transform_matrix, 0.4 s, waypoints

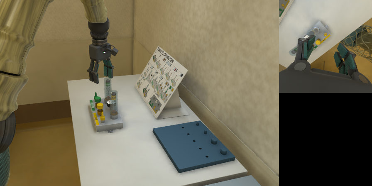R 642 -31 277, 0 0 -100, -100 6 0, 70. Base. Camera -102 -822 743, 71 54 -45, 62 -78 3
matrix: -0.059 -0.998 0.002 0.642 -0.998 0.059 -0.002 -0.031 0.002 -0.003 -1.000 0.277; gripper: 0.070
base: 0.000 0.000 0.000

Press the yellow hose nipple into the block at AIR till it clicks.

done
